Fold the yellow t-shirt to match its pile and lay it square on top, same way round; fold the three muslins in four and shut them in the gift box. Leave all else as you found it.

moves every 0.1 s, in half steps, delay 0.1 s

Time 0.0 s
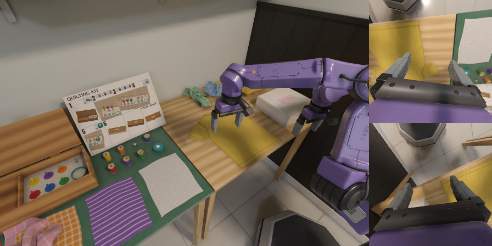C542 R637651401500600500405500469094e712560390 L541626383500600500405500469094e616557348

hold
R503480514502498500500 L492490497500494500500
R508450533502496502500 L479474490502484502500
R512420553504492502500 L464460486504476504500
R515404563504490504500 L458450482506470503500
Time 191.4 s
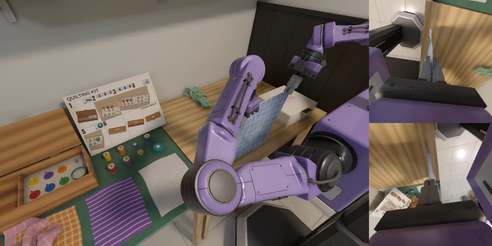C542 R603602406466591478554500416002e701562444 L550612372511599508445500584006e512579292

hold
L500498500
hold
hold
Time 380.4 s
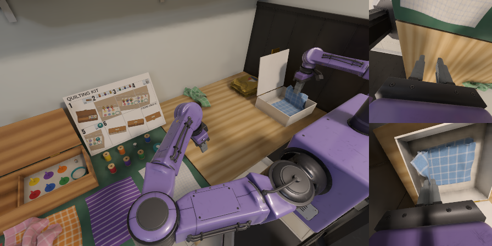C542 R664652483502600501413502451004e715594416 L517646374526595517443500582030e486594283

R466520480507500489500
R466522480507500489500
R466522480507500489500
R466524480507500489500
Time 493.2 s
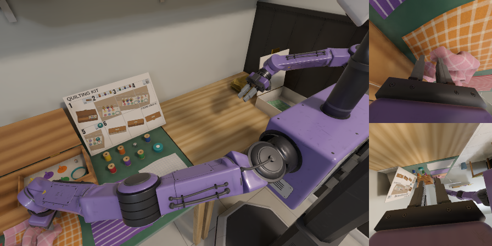C542 R567626433431557456554500416026e688582445 L381672310469595500499500400030e477595295

L498500500
hold
hold
hold
L502512500
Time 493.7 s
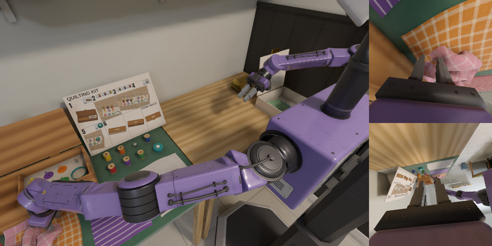C542 R568626433431557456554500416026e687582445 L380673310468595500498500400030e477595297

L506522499
L506522499
hold
hold
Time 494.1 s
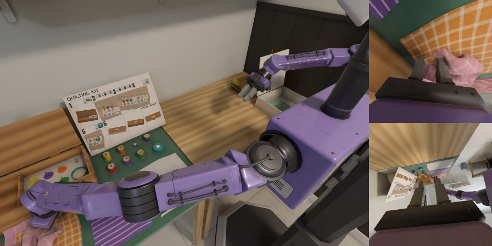C542 R568626433431557456554500416026e687582445 L381675310468595500499500400030e477596297

hold
L500500500
hold
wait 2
L500478500
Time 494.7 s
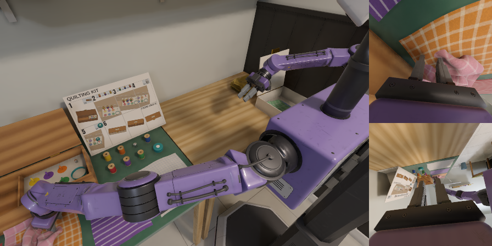C542 R567626433431557456554500416026e687582445 L381676310468595500499500400030e477596297

L500460500
L502458500
hold
hold
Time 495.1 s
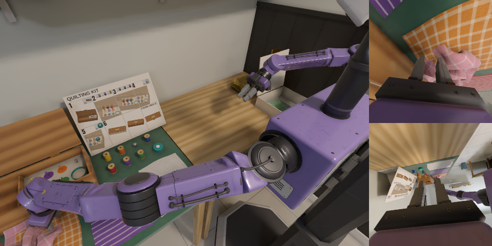C542 R568626433431557456554500416026e687582445 L381671310468595500498500400030e477595295

hold
hold
L509506491496500500500
L516512484494498501500
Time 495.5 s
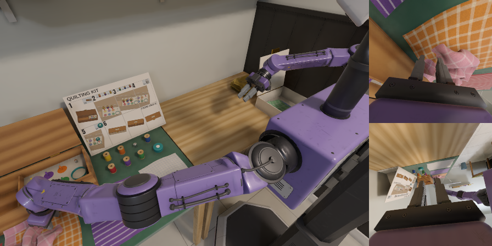C542 R567626433431557456554500416026e687582445 L381670310468595500499500400030e478594294

L518528484
L511538489496498500500
L506534495
hold
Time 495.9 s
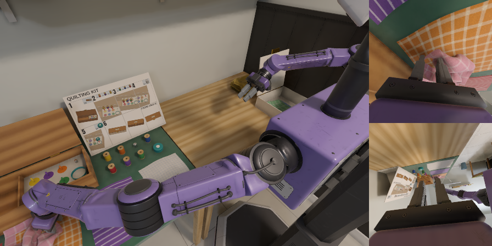C542 R568626433431557456554500416026e687582445 L383674308468595497499497400030e479595292

hold
hold
hold
hold
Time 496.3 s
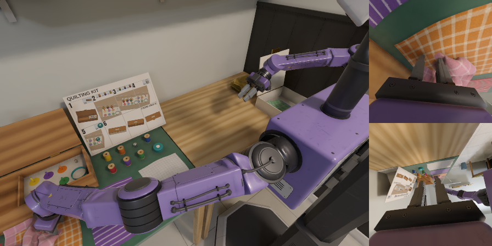C542 R568626433431557456554500416026e687582445 L383676308468595497500497400030e478595293

hold
L500500496500500500494
L499500492
L501500490500500500494
L501500488
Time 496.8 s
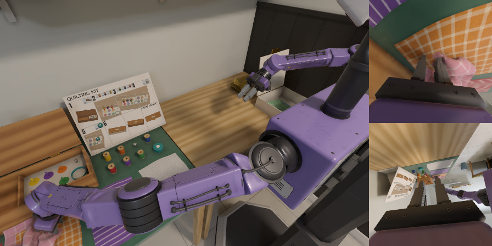C542 R568626433431557456554500416026e687582445 L383676307468595497500497400018e478596292

L501500488500500500494
L501500488
L499500490500500500496
hold
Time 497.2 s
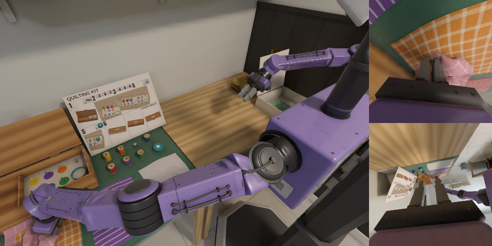C542 R567626433431557456554500416026e687582445 L383676306468595497499497400012e479596292

L500500498500500500497
hold
hold
hold
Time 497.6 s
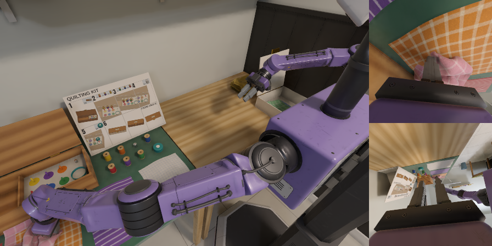C542 R568626433431557456554500416026e687582445 L383676305468595497499497400000e479596292

hold
L500484500
L500468500
L498448498
L500438496
L500450496500500502500
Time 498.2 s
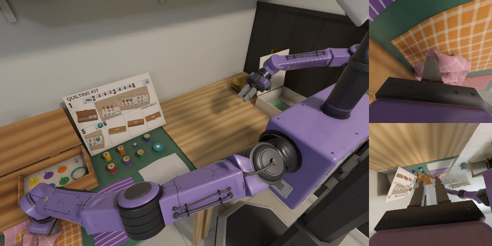C542 R567626433431557456554500416026e687582445 L383673305468595497499497400000e479596290

hold
L500488498
hold
hold
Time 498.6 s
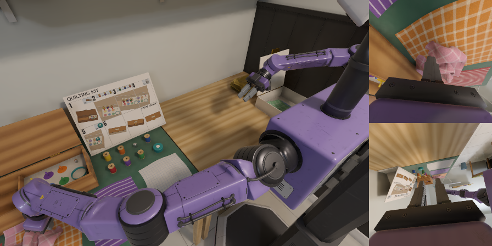C542 R568626433431557456554500416026e687582445 L383666305467594497499497400000e481597286

hold
L501494486504502500540
L501490472506502499540
L502494460506502499540
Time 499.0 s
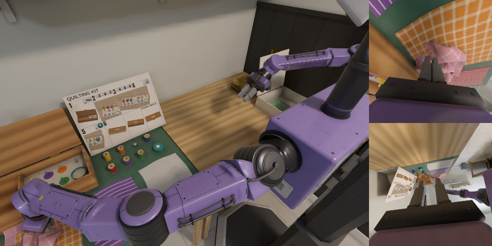C542 R568626433431557456554500416026e687582445 L383666304467594498499498400022e481597286

L502504458504502500527
L501524468
L500542482502500498500
L499554492
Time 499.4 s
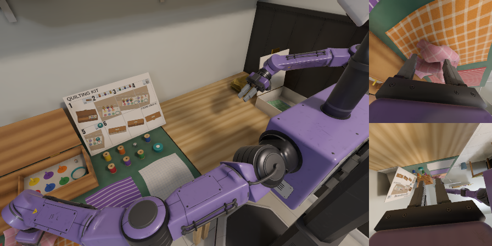C542 R568626433431557456554500416026e687582445 L383668297468595501498500400064e482599284

L500556496
L500540496
L500522498
L500508500
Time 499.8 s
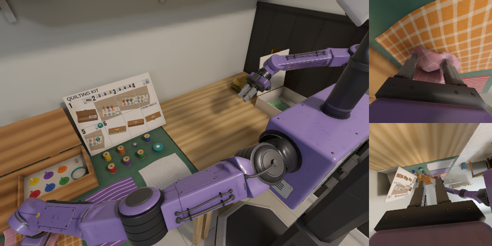C542 R567626433431557456554500416026e688582445 L383675297468595501498500400064e480597287

hold
hold
hold
L500500500498500500494
hold
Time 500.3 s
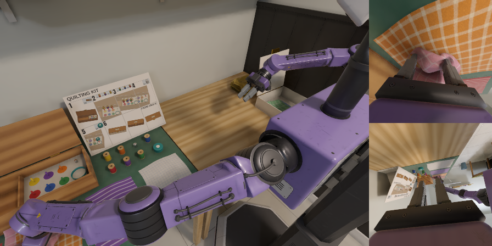C542 R567626433431557456554500416026e687582445 L383676297468595501498500400064e480597288

L500502500
L500502502500500500494
hold
L500500500500500500494
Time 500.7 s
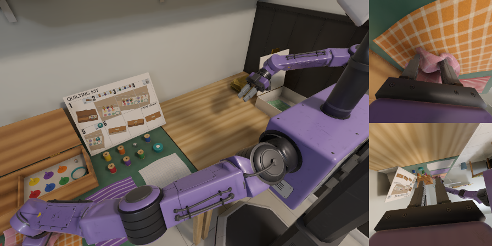C542 R568626433431557456554500416026e687582445 L383676297468595500498500400052e480597289

hold
L500498500500500500494
hold
L500500500500500500494
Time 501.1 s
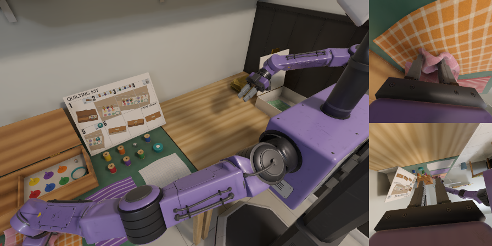C542 R567626433431557456554500416026e687582445 L383676297468595500498500400040e480597289

hold
L502500500500500500494
hold
L500498500500500500494
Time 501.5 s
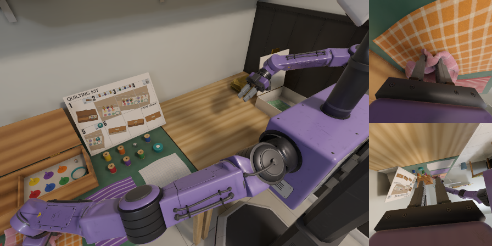C542 R567626433431557456554500416026e687582445 L383676297468595500498500400028e480597289

L500500500
L500500500500500500494
hold
L500500500500500500494
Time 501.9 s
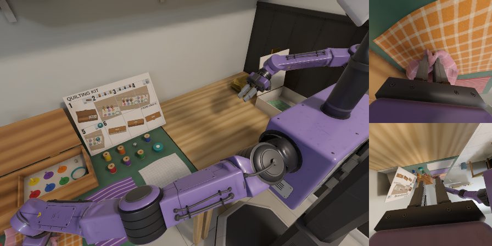C542 R567626433431557456554500416026e687582445 L383676297468595500498500400016e480597289

hold
L500500500500500500497
hold
L500500500500500500497
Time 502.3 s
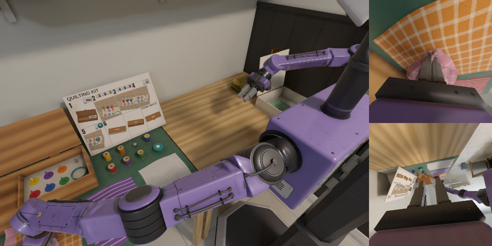C542 R568626433431557456554500416026e687582445 L383676297468595500498500400005e480597289

hold
hold
hold
hold
L500500500500500500504
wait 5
L500482498500500502500
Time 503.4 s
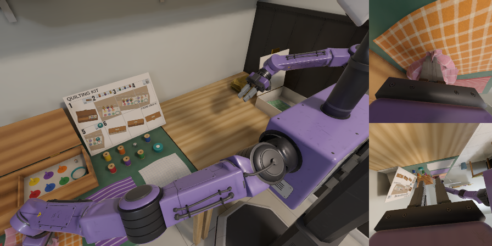C542 R568626433431557456554500416026e687582445 L383676297468595500498500400003e480597289

L498462498
L496442496500500504500
L491430495501500506500
L487424493501500508500
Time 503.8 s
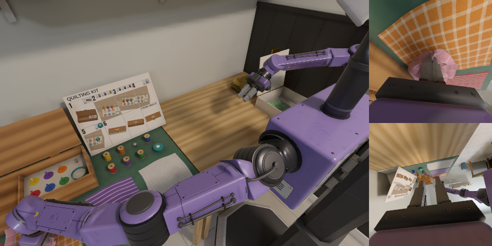C542 R567626433431557456554500416026e687582445 L383670297467594500498500400003e481598286

L483424492501500510500
L485444494
hold
L498488498498500502500
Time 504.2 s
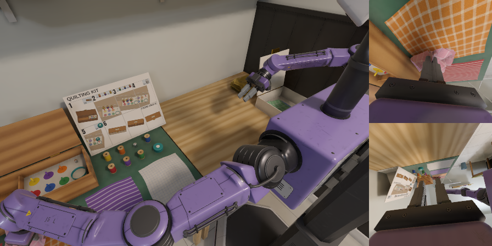C542 R568626433431557456554500416026e687582445 L380659296463593501498501400003e483601282

hold
hold
L500500500
hold
L496486498500500502500
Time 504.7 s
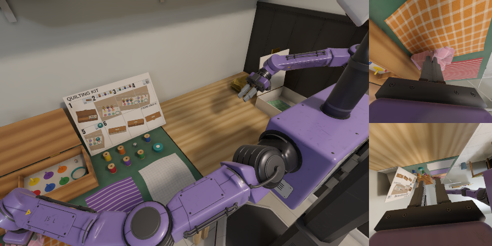C542 R567626433431557456554500416026e687582445 L380659296463593501498500400003e484601281

L490464497501498508500
L483440496501498512500
L479426496500498516500
L479418496500498516500
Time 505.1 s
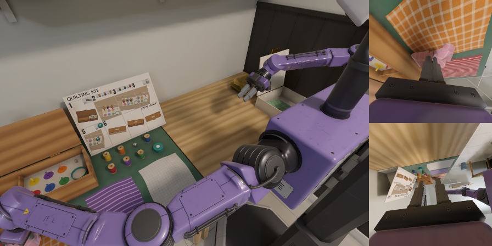C542 R567626433431557456554500416026e687582445 L379655295460592501499500400003e484602281

L482418498500498516500
L486418498500498516500
L490418499500498516500
L492418499500498516500
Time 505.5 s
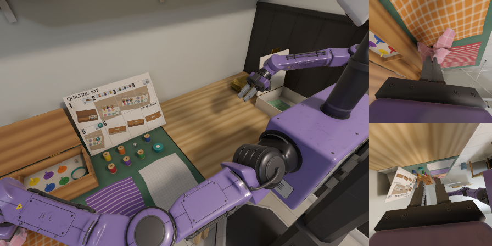C542 R567626433431557456554500416026e687582445 L376640295451587500500500400003e485603279

L494416501500498516500
L494416501500498516500
L494414501500498516500
L494414501500498516500
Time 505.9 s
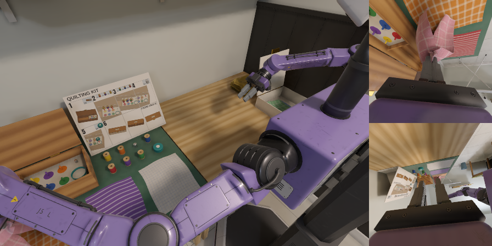C542 R567626433431557456554500416026e687582445 L375629295445583500501500400003e485603279

L494414501500498516500
L496412502500498516500
L498412504499500514500
L502410504499500514500
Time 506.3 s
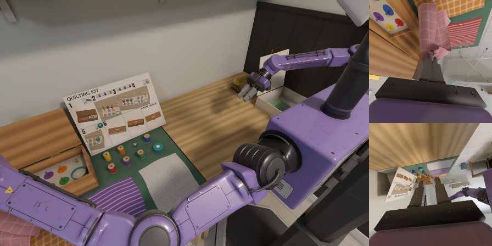C542 R567626433431557456554500416026e687582445 L374615295438578499501500400003e485602279

L507410505499500512500
L511408507499500512500
L513408509499500512500
L517406510499500512500
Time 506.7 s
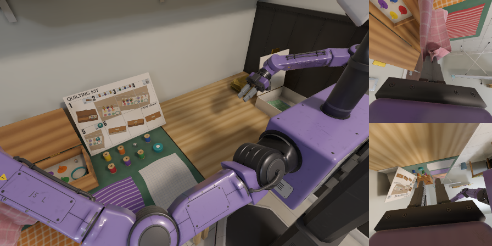C542 R567626433431557456554500416026e687582445 L375601296432574499501500400003e485599280

L522408514499500512500
L528408519499502510500
L537410524499502510500
L535426522
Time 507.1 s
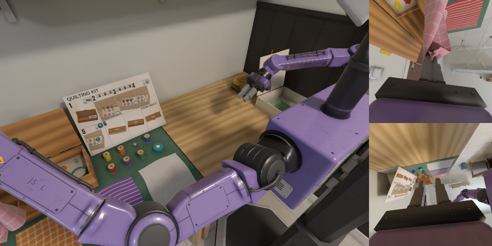C542 R567626433431557456554500416026e687582445 L378587298428569499501500400003e484597280

L526452515500502504500
hold
hold
hold
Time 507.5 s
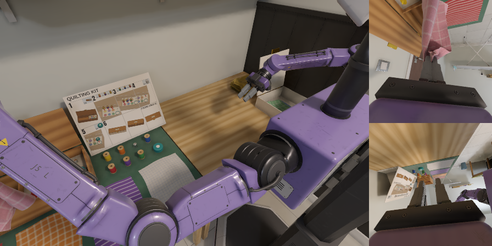C542 R568626433431557456554500416026e687582445 L382577301426567500500500400003e484595281

hold
hold
hold
hold
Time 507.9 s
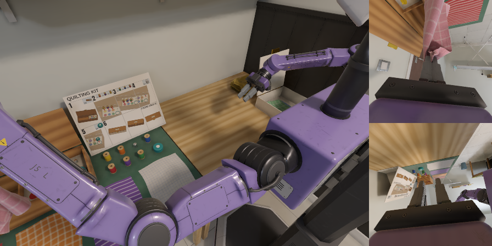C542 R567626433431557456554500416026e687582445 L382577301426567500500500400003e484595281

hold
hold
hold
hold
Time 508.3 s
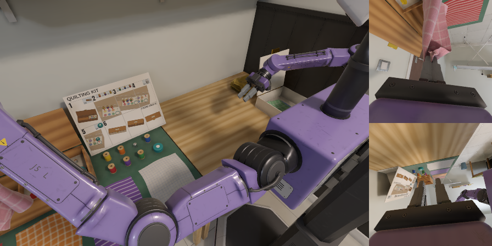C542 R567626433431557456554500416026e687582445 L382577301426567500500500400003e484595281

hold
hold
hold
hold
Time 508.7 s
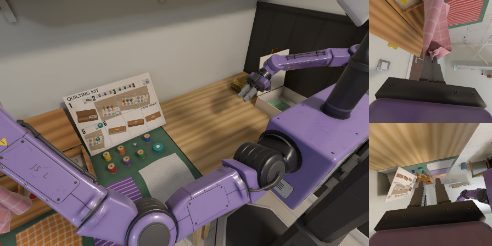C542 R567626433431557456554500416026e687582445 L382577301426567500500500400003e484595281

hold
hold
hold
hold
